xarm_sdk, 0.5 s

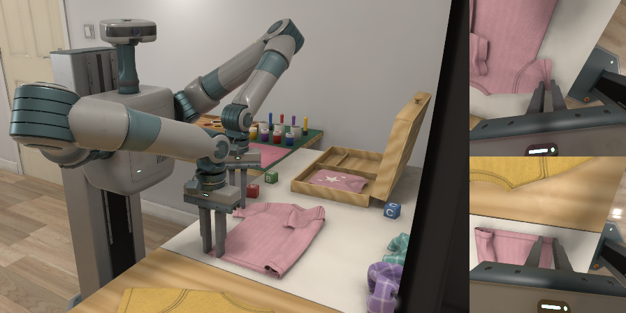R 491 -201 14, 1 0 -100, -100 0 -1, 26. L 417 36 15, 1 0 -100, -84 -54 -1, 17. Base. Camera 980 -897 549, -49 80 -33, 85 52 -1
right.set_servo_cartesian([491.5, -201.1, 14.4, -179.6, 0.1, -89.8])
right.set_gripper_position(172)
left.set_servo_cartesian([416.9, 36.0, 14.6, -179.6, -0.3, -57.5])
left.set_gripper_position(110)
base.move(0.0, 0.0, 0.0)

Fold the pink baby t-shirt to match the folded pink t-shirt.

right.set_servo_cartesian([491.1, -202.3, 12.4, -180.1, 0.3, -89.8])
right.set_gripper_position(153)
left.set_servo_cartesian([417.2, 36.6, 12.8, -179.7, -0.2, -57.9])
left.set_gripper_position(154)
